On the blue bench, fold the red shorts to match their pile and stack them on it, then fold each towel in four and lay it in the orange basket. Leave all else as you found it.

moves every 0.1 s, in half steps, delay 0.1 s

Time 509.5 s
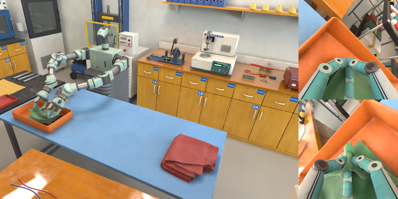C530 R300719576470556423501581559005t500492645i507507646m488505643e306660688 L335717553457556429454419464000t500503646i503493647m487497641e421674630

R498512492 L497522490
R498510494496500501500 L498520492
R499506496 L499512496
hold
hold
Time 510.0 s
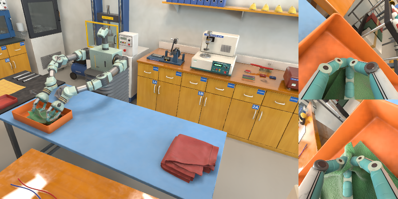C530 R299721574469555422499582558005t500492645i507507646m488505643e308663686 L334723551457555428454419465000t500503646i503493647m487497641e418678632

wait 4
L502498506
hold
hold
hold
Rt500528480i467477467m530485477 Lt500470476i464525459
Rt500523485i472480476m524488484 Lt500478483i471521471m525511485
Rt500519488i476483480m520490488 Lt500494495i489510490m514504498
Rt500517490i479484484m517492491 Lt500506500i504501498m505498504
Rt500515491i482486486m515494492 Lt500507500i507500499m504496505
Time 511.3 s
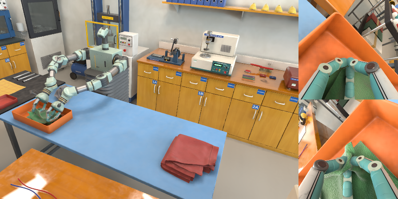C530 R299721574469554422499582557005t500492646i507507646m488505643e308664686 L334723550457555428454418465000t500505646i503494647m487498642e418678632

Rt500513493i484487488m513495494 Lt500505500i507499499m505495504
Rt500512493i485488489m512496495 Lt500507500i507499499m501495502
Rt500508495i489491492m509497497 Lt500504500m500496501
Rt500500498i499496497m504500500 Lt500502500i502499500m499498500
Rt500495500i505500500m500502503 Li499499501m499500499
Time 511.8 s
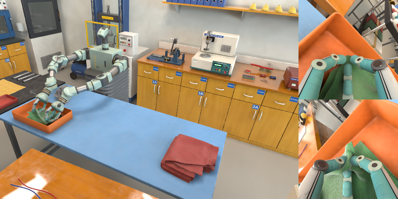C530 R299721574469554422499582557007t500491646i508507647m487505644e308664686 L334723550457555428454418465012t500514646i513494646m489492648e418678632

Rt500494501i505500500m500503503 Lm499501499
Rt500495501i504500500m500503502
Rt500494500i505502499m497504501 Lt500502500i502499500m496499500
Ri505502500m496504501 L502494506
Ri502502500m497502500 Lt500502500m497499500
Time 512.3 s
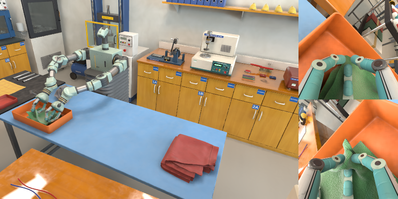C530 R299721574469554422499582557017t500483647i515508647m486508647e308664686 L334723550457555428454418465013t500515647i513492647m488493647e418678632

hold
Rt500497500i503502500m497501499 Lt500503500i503498500m497498500
R501496504t500497500 Lt500503500
hold
hold
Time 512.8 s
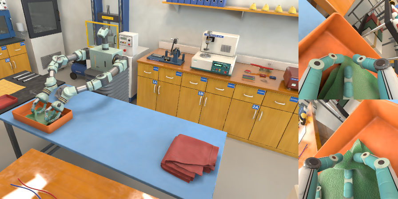C530 R299721574469554422499582557027t500478646i519511646m482511647e308664686 L334723551457555428454418465021t500519647i516491647m484491647e418678632

Rt500496500i503502500m496502500 Lt500503500i503498500m497498500
Ri503502500 L503494503t500503500
R501494504 Li502499500
hold
Rt500498500i502501500m498501500 Lt500502500i501499500m498499500
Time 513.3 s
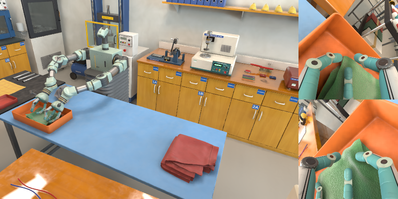C530 R299721574469554422499582557036t500474646i522513647m478513647e308664686 L334722550457555428454418465028t500522647i519489647m481489646e418678632

R502494506 L502492506
R502490506t500497500i502501500m498501500 L502490508t500502500i502499500m498499500
R502484508 L504484507
R504480507t500498500i502501500m498501500 L505480509t500502500i502499500m498499500
R505476509e504486499 L507476508
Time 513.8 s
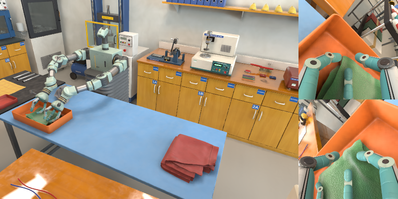C530 R299720574469554422499582557041t500471646i525514647m475514647e308663686 L334721551457555428454418465032t500524647i521488647m479488646e418677632

R505474509e506482498 L505474509m499499500
R504472511504500499500 L506472511502500499500
R506470511506500498500 L506470513504500499500i501500500m499499500
R504470513507500496500 L507466515508500498500
R504466513509500495500 L509464516508500498500
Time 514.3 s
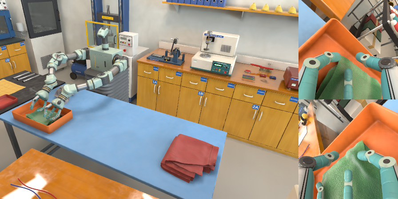C530 R300716575469555423500581558044t500470646i526515647m474515647e308658687 L335717552457556429454419464035t500526647i522487647m478487646e420674631

R503466516509500495500 L512462517509500495500
R506462517509500495500 L513460519507500496500t500501500
R506462519510500497500 L516458522509500495500
R507460521509500495500 L516458524510500497500
R507458523510500497500 L517454526510500497500
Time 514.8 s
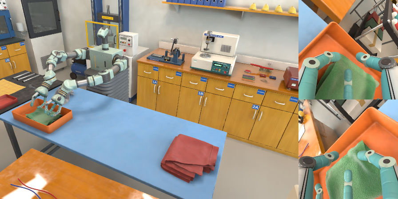C530 R300710577471560426502578563044t500470646i526515647m474515647e307652688 L337711554459560432452422460037t500527647i523487647m477487646e423668629

R506456523509500495500 L519454527509500495500i501499500m499500500
R506454525509500495500 L520450529507500496500e514456498
R506456525507500496500 L520452529507500496500
R504466520 L516462522
R504478513504500499500 L509476514504500499500
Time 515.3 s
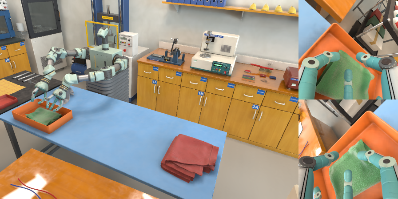C530 R301702581473566430505574567044t500470646i526515647m474515647e306645691 L340702559460565435450426456038t500527647i524486647m476487647e427660628

hold
R501496504 L501496504
hold
hold
R500484519508500498500 L507486521507500496500
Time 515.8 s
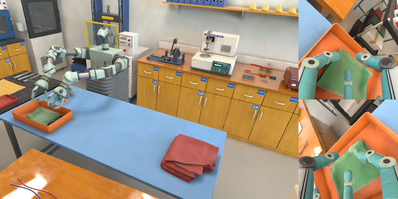C530 R301700583473567431505573569044t500470646i526515647m474515647e305643692 L341700561461566436449427455038t500527647i524486647m476487647e428657628

R497470537517502494500 L509476539515500489500t500501500m500499500
R493456557527502491500 L511466560524498484500
R492450572532502489500 L512462574527498481500t500501500i501500500m499499500
R491450583536502488500 L508464584530496477500
R492454591537504486500 L508466588534496476500t500501500
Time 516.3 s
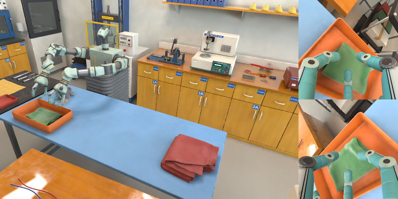C530 R301695589475575439508565576044t500470646i526515647m474515647e304638695 L342697568466575443445435448039t500528647i524486647m476486647e428652629

R492462597541504484500 L507474592536496476500
R492472604543504484500 L504480597538496475500t500501500i501499500m499500500
R492482610543502484500 L501488601538498475500
R489488615542500482500 L498492602541498476500t500501500
R488494618540500481500 L493500601541500478500
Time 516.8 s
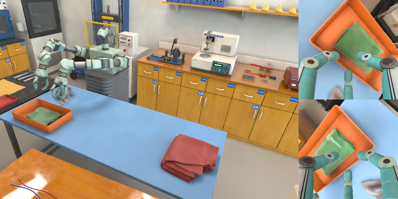C530 R299689608482590461515541590044t500470646i526515647m474515647e301629701 L344693585480590462438458434042t500529647i525486647m475486647e422642634

R487498620540500481500 L491504600540500481500t500501500m499499500
R488500618538500481500 L488512599538500481500
R489502615537500484500 L487516595536500482500
R489502609533500485500 L485518589532500483500
R492504599529500486500 L486520578529500484500
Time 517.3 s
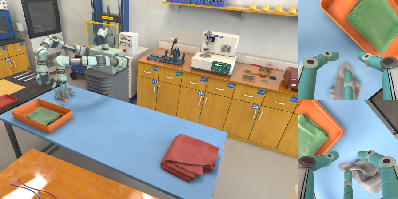C530 R296689631494599486518515597044t500470646i526515647m474515647e295625710 L342694605493599486434485426044t500530647i525485647m474485647e412640639

R494502571522500489500 L489514556520500489500
R498500540513500494500
hold
hold
hold
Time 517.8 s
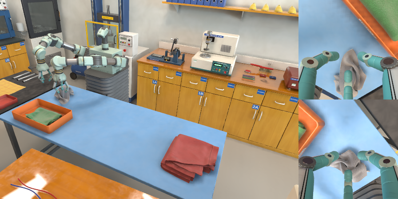C530 R295690644500600499519501598044t500470646i526515647m474515647e291624715 L339697616500600500434500425044t500530647i525485647m474485647e405641642

hold
hold
hold
L504498501
L506500500
hold
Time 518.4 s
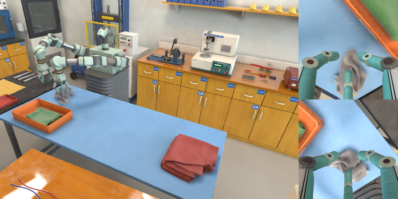C530 R295690644500600500519500598044t500470646i526515647m474515647e291624715 L339697616500600500434500425044t500530647i525485647m474485647e405641642

hold
hold
hold
R503498516494492500500 L502500506
R503498528490484501500 L501504508500502500500
R502496544484476501500 L497506511
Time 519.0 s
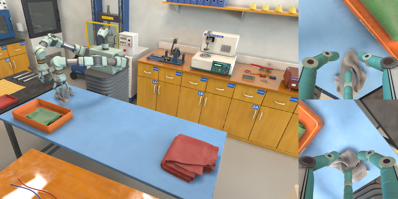C530 R295690644500600499518501598044t500470646i526515647m474515647e291624716 L340697615500600500434500425044t500530647i525485647m474485647e406642642

R504496549481472500500t500499500 L496508514500504500500
R504494551477470499500 L497510516
R504496551477466499500 L497512516501504502500
R507496553477464499500 L497512516
R507498553475464500500i501501500m499500500 L496512514501504502500
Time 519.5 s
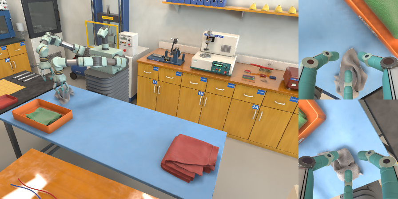C530 R295690653502599487501513599045t500469646i526515647m474515647e282624730 L338700618501600500432500426044t500530647i525485647m474485647e405643642

R509498554475462500500 L496514514500504500500
R509496554473462500500 L495514516500504500500m501500500
R509496554473460500500 L495516516500504500500
R509498554472458499500m500501500 L495516516500504500500
R510498551472458499500 L497516516500504500500
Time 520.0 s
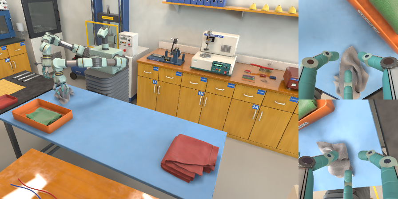C530 R296690662507595471476530592046t500469646i527516647m473515647e274629748 L337703620500600500430500428043t500530647i525485647m474485647e405644641

R512498549470456499500 L497516516500506500500t500499500m500501500
R513498546470456499500 L497516516
R514498544470456499500t500499500m499500500 L495516516501506502500
R514500542471456501500 L495518516
R515500539469458502500 L495518516501504502500
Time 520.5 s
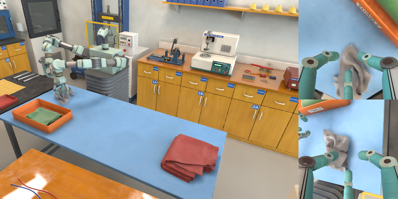C530 R298690671518588456452547574046t500469646i527516647m473516647e268639765 L336706623500600500428500430042t500529647i525485647m474486647e404646641

R516502537466460505500 L496518514500504500500
R518504536463466510500i501500500 L496518514500504500500i499500500m501500500
R519508534458470514500 L496518514500504500500
R521514531456474514500 L496518514500504500500
R522520529456474514500 L498518513500504500500
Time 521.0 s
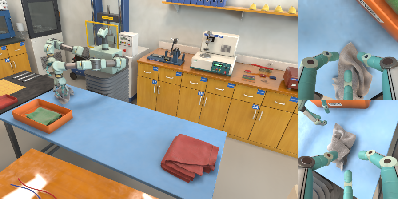C530 R301690678528577443434558547048t500468646i527516647m472516647e266650779 L334710625500600500426500432042t500529647i525485647m475486647e403648641

R521526527458474514500t500499500 L498518513500504500500
R523528524458474514500 L498520513500504500500
R524532522461476515500 L498518513500504500500t500499500i500501500
R525534519461476515500 L497518511500504500500
R525534517463478514500i501501500m499501500 L497516511
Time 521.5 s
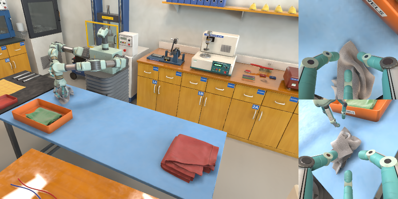C530 R305695682532562428422561517048t500468646i528516647m472516647e267662792 L333714628500600500424500434041t500529647i525485647m475486647e402651641

R524534515462478512500 L499516511501504502500
R523534513464478512500 L499516511
R524536509466478511500 L499516509
R523534507468480511500 L499514509500502500500
R523532505470482510500 L499514509
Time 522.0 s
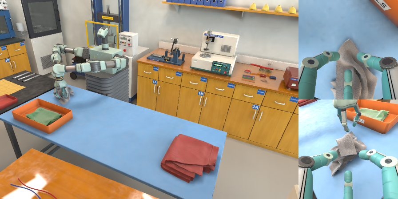C530 R309702685539546420417555490050t500467646i529517647m472517647e270669800 L332718630500600501423500436041t500528647i525486647m475486647e402653641

R518530505473484509500 L500512506500502500500
R514520504482490508500 L502508506500502500500
R509510501489494506500
hold
L503498501
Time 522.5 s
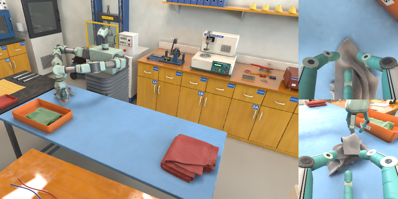C530 R312707685545535418416547474050t500467646i529517647m472517647e270671801 L331720631500600501422500437041t500528647i525486647m475486647e401655641

hold
hold
L503508503
L502520506t500501500
L502532506498500501500
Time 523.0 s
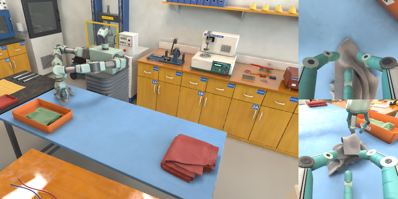C530 R312708685545534418416547473050t500467646i529517647m472517647e270671801 L331721631500600501422500437041t500528647i525486647m475486647e401655641

L501538504
L501538504
L503536503
L503526503
hold
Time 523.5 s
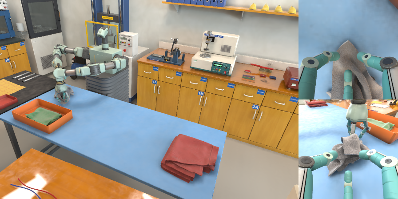C530 R312708685545534418416547473050t500467646i529517647m472517647e270671800 L331729631500600500422500437041t500529647i525486647m475486647e401659641

hold
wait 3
L503500501
L503502501
L503506501
L503506501
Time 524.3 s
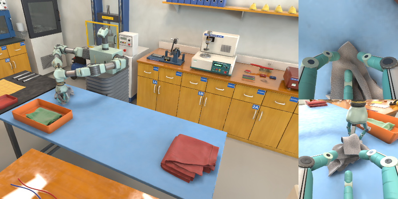C530 R312707685545534418416547473050t500467646i529517647m472517647e270671800 L331730631500600500422500437041t500529647i525486647m475486647e401661641

L504506501
L504506501
L504506501i500499500
hold
hold
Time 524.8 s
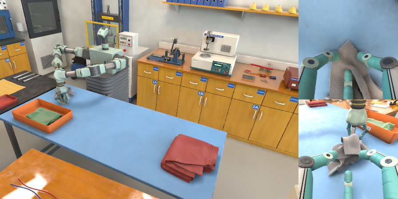C530 R312707685545534418416547473050t500467646i529517647m472517647e270671800 L331732631500600500422500437041t500529647i524486647m475486646e401662641

Li501499500
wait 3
Lt500495500i497502500m504502500
L503502503
L502502506t500495500
Lt500495500i497502500m504502500
L502502506t500495500i497501501
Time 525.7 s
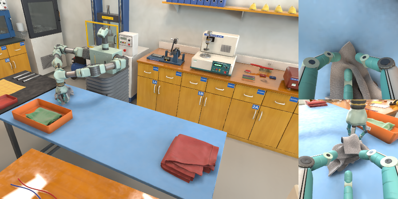C530 R312707685545534418416547473050t500467646i529517647m472517647e270670800 L331732631500600500422500437033t500524647i522488646m478488646e401662641

L502502506t500495500i497501501m503502501
L502502508t500495500i497501501m503502501
Lt500495500i496502500m503502500
L502504508t500495500i496502500m504503500
L502504506t500495500i495502500m504503500
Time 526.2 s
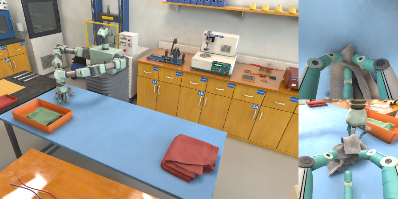C530 R312707685545534418416547473050t500467646i529517647m472517647e270670800 L331732632500600500422500437023t500517647i518490647m483490647e400662641

L502504506t500495500
L502504506t500494500i495502500m504503500
L502504508t500494500i495502500m505503500
L502504508t500498499i497501500
L502506508t500492496i491505496m508505496
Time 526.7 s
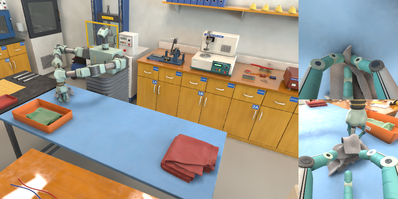C530 R312707685545534418416547473050t500467646i529517647m472517647e270670800 L331731633500600500422500437015t500512648i516492648m485491647e400661641

L502506508t500478488i475514484m524514484
L501506508t500468478i463520469m535521469
L502504508t500467475i462522464m537522464
L502504508t500468476m536522465
Lt500469477i464523465m535522466
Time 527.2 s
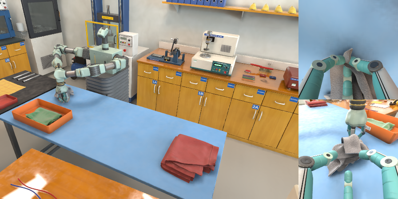C530 R312707685545534418416547473050t500467646i529517647m472517647e270670800 L330732634500600500422500437007t500508646i511491646m490492646e400661641

hold
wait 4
R510500499497500499500i499499500m501499500
R516502499495500497500
R522506497492500494500t500506499i492495498m508495498
R522508495490500495500t500502500i498499500m501499500
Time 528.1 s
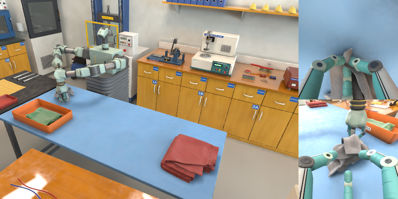C530 R313708685545533417416547473049t500467646i528516647m472516647e270670800 L330732634500600500422499437007t500508646i511491646m490492646e400661641

R515506495t500507498i491495497m509495497
Rt500498501i502502501m498501501
Rt500498501
hold
hold
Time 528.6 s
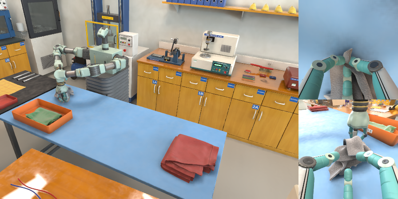C530 R315709684546529416417548471041t500470646i524514646m476514646e269670798 L330732634500600500422500437007t500508646i511491646m490492646e400661641

hold
Ri501500500m499501500
hold
Re501500497
Re501500497
Re501500497
Re501500497
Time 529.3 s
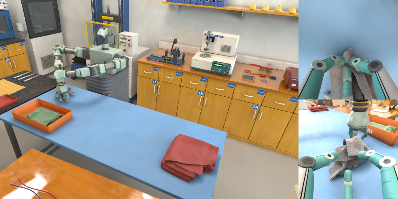C530 R315709684546529416417548471046t500469647i527515647m473515647e269671798 L330732634500600500422499437007t500508646i511491646m490492646e400661641

Re501500497
Re501500497
Re501500497
Re501500497
Re501500497
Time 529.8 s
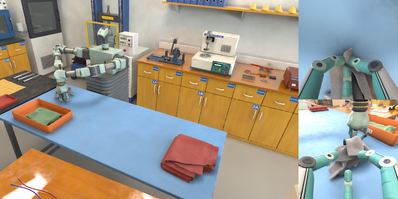C530 R315709684546529416417548471046t500469647i527515647m473516647e269671798 L330732634500600500422499437007t500508646i511491646m490492646e400661641

Re501500497
Re501500497
Re501500497
Re501500497 Li465523466
Re501500497
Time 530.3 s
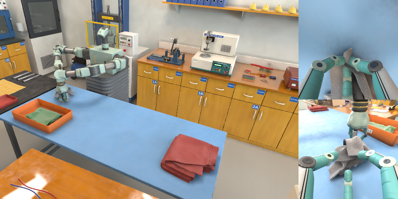C530 R315709684546529416417548471046t500469647i527515647m473516647e269671798 L330732634500600500422499437007t500507646i510491646m490492646e400661641

Re501500497 Lm535523466
Re501500497
Re501500497
Re505532509
Re508538510
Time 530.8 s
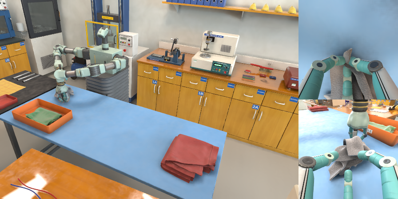C530 R315709684546529416417548471046t500469647i527515647m473516647e269671798 L330732634500600500422499437007t500508646i510491646m490492646e400661641

Re508544512
R504496501e509550514
Rt500501500i499499500m501499500e511560515
R508500499497500499500e500506494
R515502495495500497500t500503500i497499500m503498500
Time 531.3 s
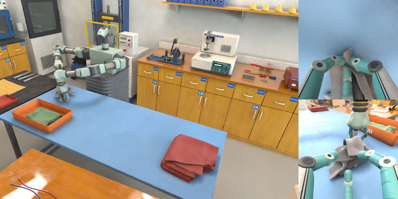C530 R315709684546528416417548471045t500470647i526515647m474515647e269671798 L330732634500600500422499437007t500507646i510491646m490492646e400661641

R521506493490500495500t500505499i494497498m506496498
R524506490487500494500t500502500i498499500m502499500
R526508489487500492500t500506498i493496497m507496497e532648521 Le495504504
R526504489487502492500t500500501i500500501m500500501e538650521
R524502484487502494500t500506498i493496498m507496498e532630513 Le494494502
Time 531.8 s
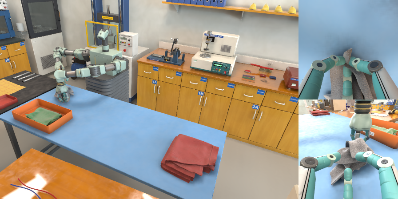C530 R319711683548523415419549467032t500475646i521512645m480512645e269677797 L330732634500600500422499437007t500507646i510491646m490492646e400663641

R520502479t500498501i502501502m498502502e529614505
R507518468i502501501
R493532458m496502501
R482532451m498501500e519606481
R483520447
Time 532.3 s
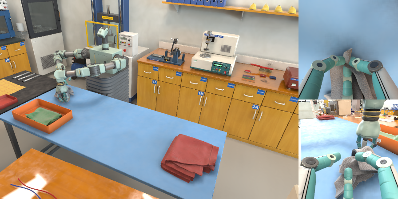C530 R325709679552518417422549461035t500474647i521513647m478513647e269685793 L330732634500600500422500437007t500507646i510491646m490492646e400661641

R486510444
R492500450
R495496459
R497494465
R498492469
